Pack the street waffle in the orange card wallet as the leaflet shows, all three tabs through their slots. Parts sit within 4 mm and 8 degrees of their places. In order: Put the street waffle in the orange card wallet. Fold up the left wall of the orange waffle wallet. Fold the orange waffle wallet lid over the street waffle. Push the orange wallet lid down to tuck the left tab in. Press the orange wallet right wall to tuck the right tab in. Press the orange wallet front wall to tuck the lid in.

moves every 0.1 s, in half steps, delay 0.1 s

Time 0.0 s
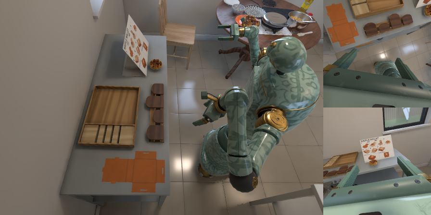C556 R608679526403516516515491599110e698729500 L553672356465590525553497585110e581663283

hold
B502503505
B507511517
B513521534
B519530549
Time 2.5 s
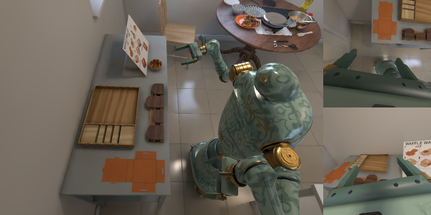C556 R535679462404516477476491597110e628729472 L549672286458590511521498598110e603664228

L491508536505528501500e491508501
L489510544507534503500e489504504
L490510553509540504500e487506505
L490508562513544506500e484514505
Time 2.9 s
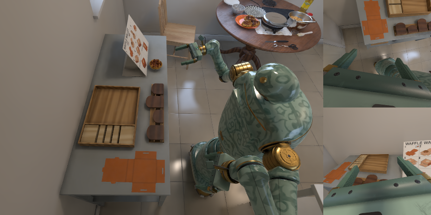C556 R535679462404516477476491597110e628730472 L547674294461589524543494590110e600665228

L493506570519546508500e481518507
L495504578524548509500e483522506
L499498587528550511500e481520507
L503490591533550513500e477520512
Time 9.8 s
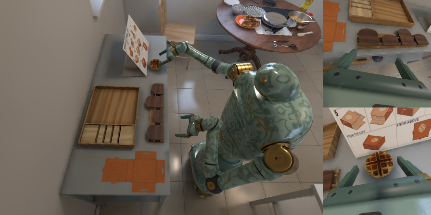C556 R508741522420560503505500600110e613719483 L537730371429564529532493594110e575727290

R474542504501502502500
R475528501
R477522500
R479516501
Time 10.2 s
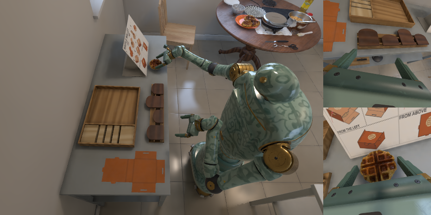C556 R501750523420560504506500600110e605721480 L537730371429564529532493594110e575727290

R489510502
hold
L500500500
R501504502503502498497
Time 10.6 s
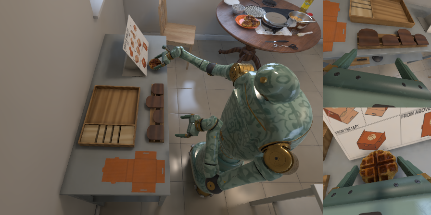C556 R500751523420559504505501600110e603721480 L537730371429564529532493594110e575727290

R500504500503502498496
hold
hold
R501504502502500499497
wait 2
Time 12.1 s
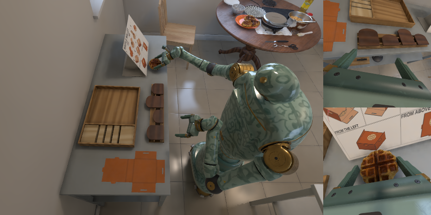C556 R500751523420560505506500600110e603721480 L537730371429564529532493594110e575727290

R502500499
hold
hold
hold
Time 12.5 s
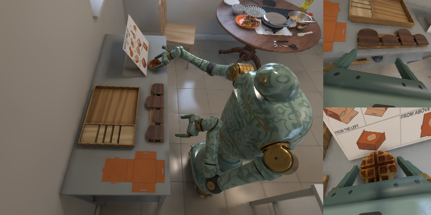C556 R500750523420560505506500600110e603721480 L537730371429564529532493594110e575727290

R500498500
R501496502
R503494501
R507492500
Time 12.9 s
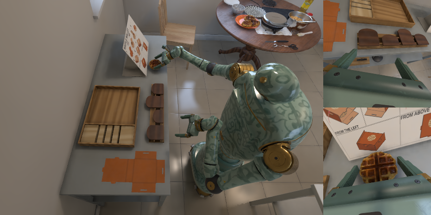C556 R500750523420560505506500600110e603721480 L537730371429564529532493594110e575727290

R519490500
R528490500
R533492497
R528492497e526508496
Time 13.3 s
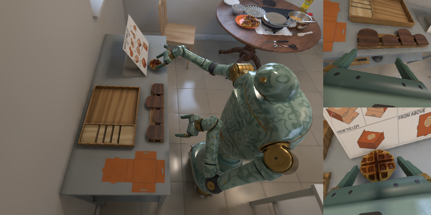C556 R504748523420560505506499600110e607721481 L537730371429564529532493594110e575727290

R518494499
hold
hold
hold
R499506498500506500500
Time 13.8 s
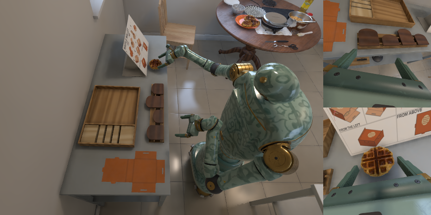C556 R507747523420560505506499600110e611722480 L537730371429564529532493594110e575727290

R496516498497510499500
R495518496497512499500
R495516496500512500500
hold
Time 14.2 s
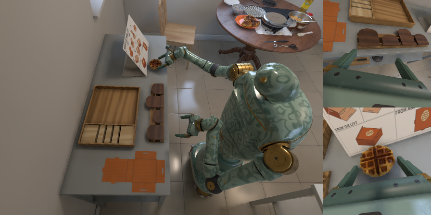C556 R506750522421560509512501599110e610724479 L537730371429564529532493594110e575727290

R499504498
hold
hold
R494498501
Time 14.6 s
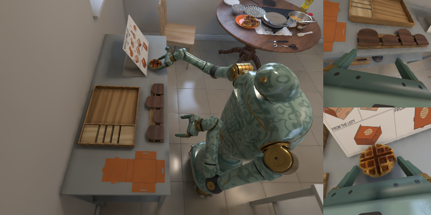C556 R506752522421560512515500599110e610725477 L537730371429564529532493594110e575727290

R486496504
R481496504
R480498502
R480498502
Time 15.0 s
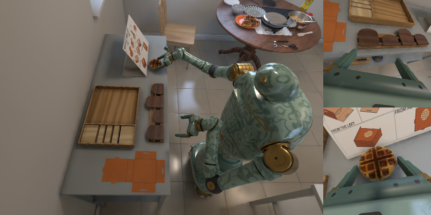C556 R503751522421560512515500599110e607724478 L537730371429564529532493594110e575727290

R482498501
hold
hold
hold
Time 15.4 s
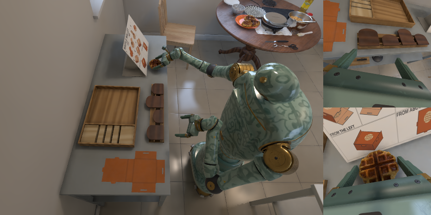C556 R500751523421560512515500599110e604723478 L537730371429564529532493594110e575727290

R500500500500500500497
R500500500
R500498500500500500497
hold
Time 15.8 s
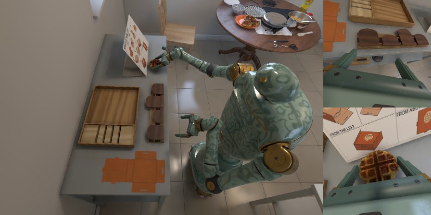C556 R500751523421560512515500599108e604723478 L537730371429564529532493594110e575727290

hold
R502498499501500502497
hold
R502500499500500500500
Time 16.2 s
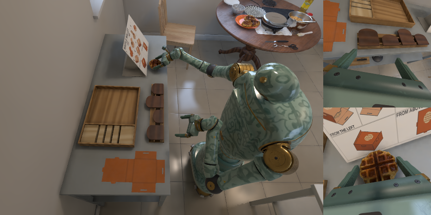C556 R500751523421560512515500599105e604723478 L537730371429564529532493594110e575727290

R500500500500500500497
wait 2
R503476498500500500497
R508452490500498500500
R518448461500492500500e528496509
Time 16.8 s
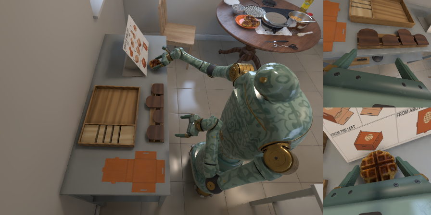C556 R500750523421560512515500599102e605723478 L537730371429564529532493594110e575727290

R528460430500484500500e542508500
R533474410500478500497e549512496
R532484406500476500500e547512493
R527490421500480500500e535510493
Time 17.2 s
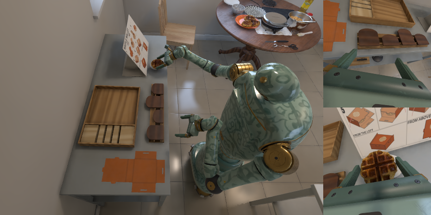C556 R505741510420560504505500600101e613723479 L537730371429564529532493594110e575727290

R521492441500486500500
R511496468500492500497
R503498489
hold
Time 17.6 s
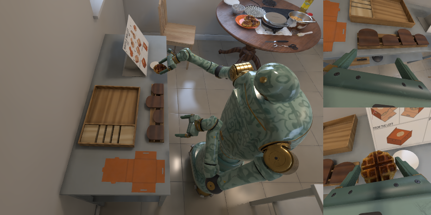C556 R509739497420560496495499600099e619725478 L537730371429564529532493594110e575727290

hold
R502496499498500501497 L502498499
R502486499e514464524 L502488499e502488499
R502470499e523426542 L502470499e498464497
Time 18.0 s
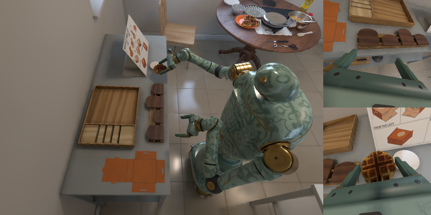C556 R509739497420560495494500600097e619725478 L537730371429564529532493594110e575727290

R503458501e521408543 L503458501e496444493
R503462501e516414535 L502460499e497440490
R500472500e510428529 L499472498e494450490
R500490500499500498497e506454522 Le493472492
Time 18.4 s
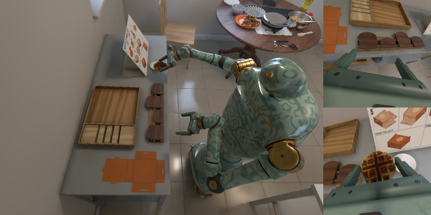C556 R509731497420560495494500600096e624705488 L537721371429564529532493594110e574715288

Re503480512
hold
hold
hold
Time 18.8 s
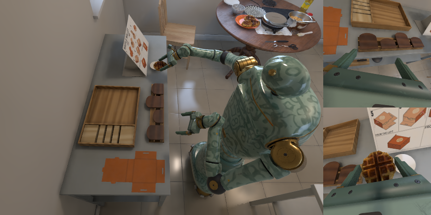C556 R509731497420560495494501600095e624702489 L537721371429564529532493594110e574714288

hold
hold
hold
R502498499501500502497 B502502502
B506505505
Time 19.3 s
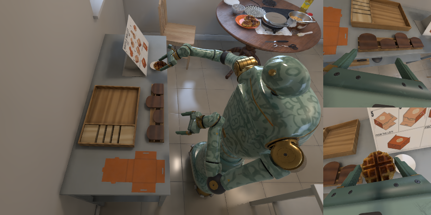C556 R509731497420560495494500600094e624702489 L537721371429564529532493594110e574714287

L499500498 B510509508
B514513511
B517517513
B520520516
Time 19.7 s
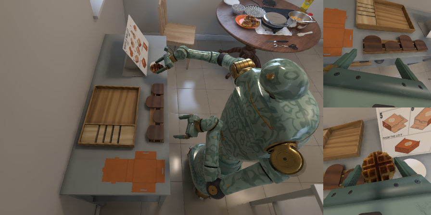C556 R501731489420560493491500600094e618702485 L532721364428564527530493595110e572714283

B523522518
B526525521
B528527522
B529528524
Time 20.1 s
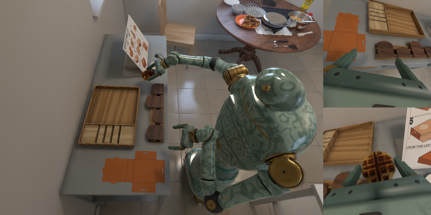C556 R485731470421560488486500599093e603702473 L523721347427564523524493597110e567714269

B530530525
B531531526
B532531525
B532530525
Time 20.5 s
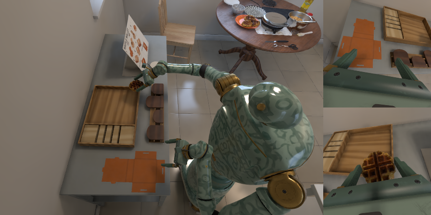C556 R465731444422560483479500598093e583702457 L513721324425564518517493598110e563714250

B531530525
B530529524
B528527523
B526525521
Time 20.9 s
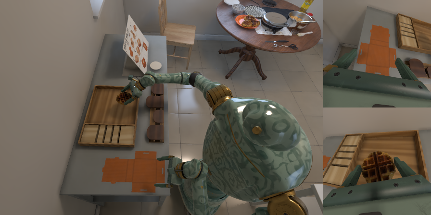C556 R448731418423560477472500596093e564702438 L504721301424564512510493599110e559714231

B523523519
B521520516
B518517514
B514513512
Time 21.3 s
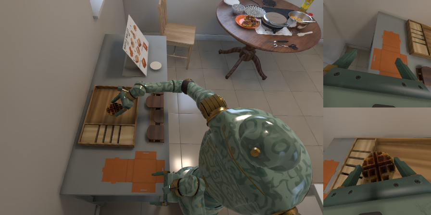C556 R437731397424560473466500594093e551702423 L499721284424564508505493600110e558714216

B510510509
R504498502500500500500 B507506505
hold
hold
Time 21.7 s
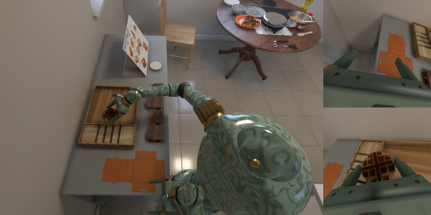C556 R432730388425560471464500593093e545702416 L497721277423564506502493600110e557714209

hold
hold
hold
hold
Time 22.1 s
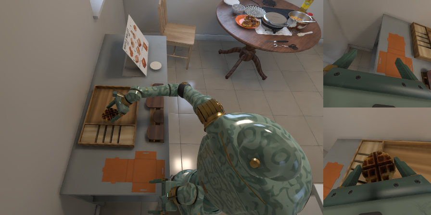C556 R432731389425560471464500593093e544702416 L497721277423564506502493600110e557714209

hold
R517502478500490500500
R536506455500480500500
R552508436500470500500
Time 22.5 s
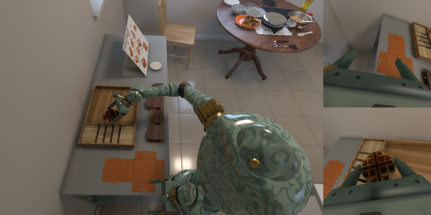C556 R434731386427560468460500592093e545702416 L497721277423564506502493600110e557714209

R561508423500464500500
R564510417500462500500
R566512416500462500500
R565512419500462500500
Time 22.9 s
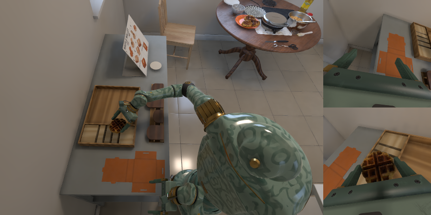C556 R447733370437560451438500579093e550702417 L497721277423564506502493600110e557714209

R568512419498460501500
R570512418498460501500
R568510419499462498500 L501502502500500500482
R568510419499460498500 L501518509
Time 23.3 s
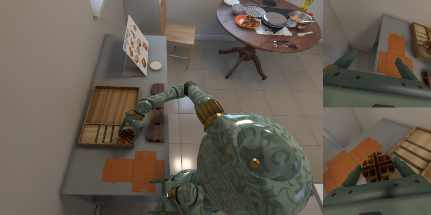C556 R461736352453560435419499559093e553702417 L497721277423564506502493600108e557714209

R568512419500460500500e486502497 L500538519500500500475
R568512422500462500500e483504494 L498550527
R568510422500462500500e478502495 L499558529500502500477
R567510425500462500500e473502493 L500560531
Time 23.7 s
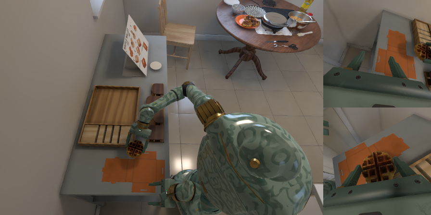C556 R475739335473560425406500534093e550702417 L496730282424564506502493600055e558716211

R564510429500464500500e469504491 L500560531500500500486
R552508443500470500500e472506489 L499550526500500500500
R539506460500478500500 L500536519
R522502478499488498500 L502518511
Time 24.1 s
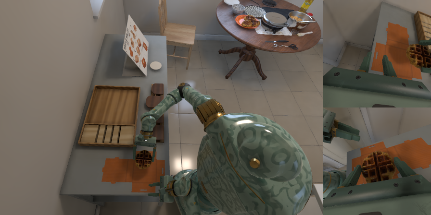C556 R487741322491560421401499511093e545703415 L496741287423564506503493600032e558718214

hold
R502498499500498500500
hold
hold
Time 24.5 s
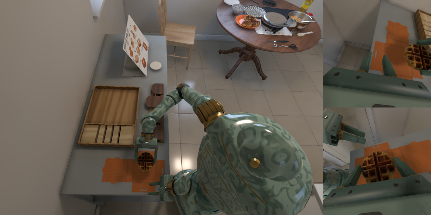C556 R489741320494560420400500507093e543703414 L496743288424564507503493600032e558718215

hold
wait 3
R499516487
R496532474500502500500
R495542468
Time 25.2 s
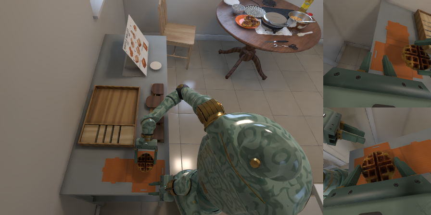C556 R489744318494560420400500507093e542704414 L496743288424564507503493600032e558718215

R494540471498502501500
R497536476
R499532482
R499526491
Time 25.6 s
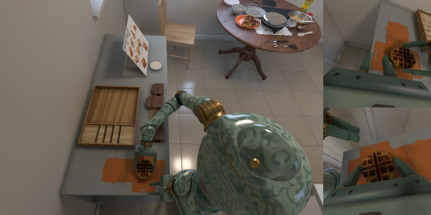C556 R488752312493560420400500508093e541711408 L496743288424564507503493600032e558718215

R499518498 L499502498
R501510502 L497514499
R501506502502500499517 L496526500503500501500
R501506502502500499500 L494534501
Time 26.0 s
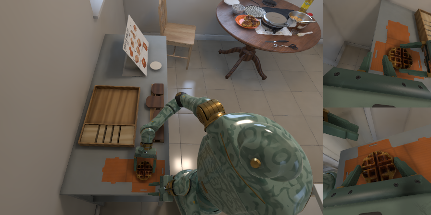C556 R487755311493559420400500508094e542713406 L496745288423564507503493600032e559718215

L492534502
L494532501
L497530502503502501500
L497526502
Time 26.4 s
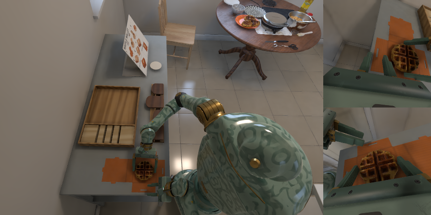C556 R487756312493560420400500508110e542713406 L494752289423564508503492600032e559719215

L498520501
R500506500 L500516500
R500514500 L502512499
R502512499 L502506499
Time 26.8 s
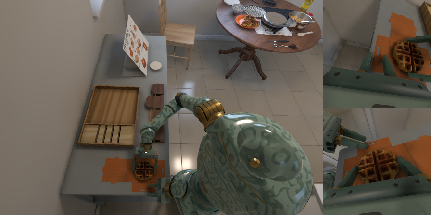C556 R487757312493560420400500508110e542713406 L494756289423563509504491600032e559719215

R502508499
hold
hold
R501502502
R501496502502500499497
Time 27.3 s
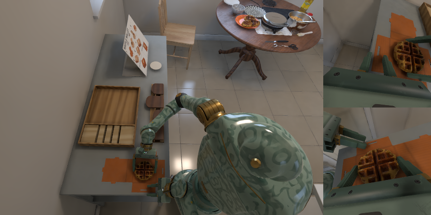C556 R487758312493559420400500508110e542714405 L494756289423563509504491600032e560719215

R500496500
hold
R500498500500500500497
hold
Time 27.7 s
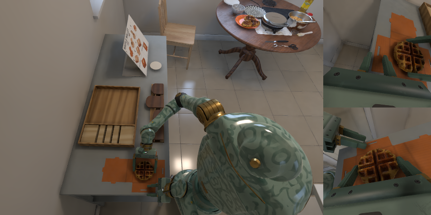C556 R487757312493560420400500508107e542714406 L494756289423563509504491600032e560719215

hold
R500498500500500500497
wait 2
R502500499500500500497
hold
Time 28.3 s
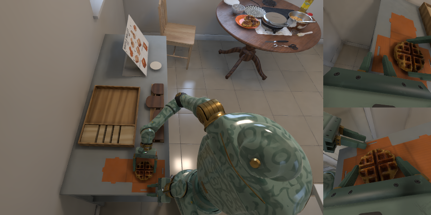C556 R487757312493560420400500508104e542714406 L494756289423563509504491600032e560719215

R500496500
R500494500
R502494503500498500497
R503498505
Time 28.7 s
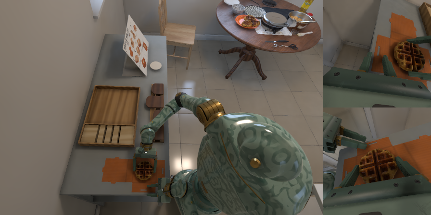C556 R487757312493560420400500508102e541713406 L494756289423563509504491600032e560719215

R503502505
R501504502
R500504500500500500497
R499500498500498500510
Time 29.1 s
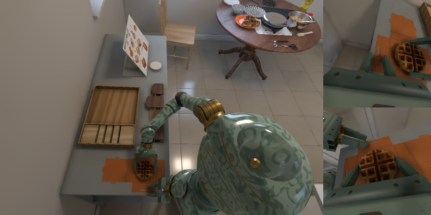C556 R488757313494560420400500508101e542713406 L494756289423563509504491600032e560719215

hold
R500500500500500500500
hold
hold
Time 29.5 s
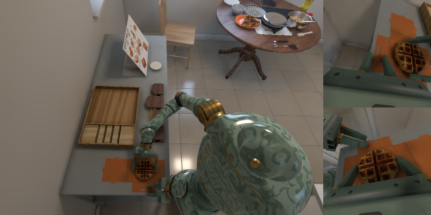C556 R488757312495560420400500507110e541713406 L494756289423563509504491600032e560719215

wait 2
R500500500
hold
R500504500
R500506500
R500506500
R500508500500500500500
